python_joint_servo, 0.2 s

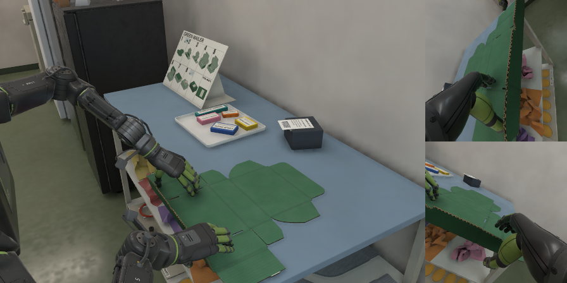R joints 40 61 -72 129 -2 -55 91, 452 -166 800, 36 25 -90, 93 0 37, 78, tips 15 0 124, 21 93 125, 4 93 125, -12 93 122, -27 95 107. L joints 83 46 -107 107 47 -39 28, 500 132 774, 19 13 -97, -64 77 -2, 96, tips 15 13 122, 21 -105 124, 4 -109 125, -13 -107 122, -28 -104 102. Torso joints 343. Base. Camera 190 -745 1437, 39 78 -48, 88 -47 -3
right.servo_j([0.701, 1.067, -1.255, 2.252, -0.040, -0.955, 1.592])
right.gripper.move(0.078)
right.move_thumb(0.015, 0.000, 0.124)
right.move_index(0.021, 0.093, 0.125)
right.move_middle(0.004, 0.093, 0.125)
right.move_ring(-0.012, 0.093, 0.122)
right.move_little(-0.027, 0.095, 0.107)
left.servo_j([1.449, 0.803, -1.870, 1.874, 0.818, -0.678, 0.493])
left.gripper.move(0.096)
left.move_thumb(0.015, 0.013, 0.122)
left.move_index(0.021, -0.105, 0.124)
left.move_middle(0.004, -0.109, 0.125)
left.move_ring(-0.013, -0.107, 0.122)
left.move_little(-0.028, -0.104, 0.102)
torso.move(0.343)
base.move(0.000, 0.000, 0.000)

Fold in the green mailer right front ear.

right.servo_j([0.704, 1.065, -1.255, 2.247, -0.034, -0.952, 1.589])
left.servo_j([1.444, 0.777, -1.887, 1.846, 0.839, -0.702, 0.486])
left.gripper.move(0.088)
left.move_thumb(0.018, 0.008, 0.123)
left.move_index(0.022, -0.091, 0.128)
left.move_middle(0.004, -0.106, 0.125)
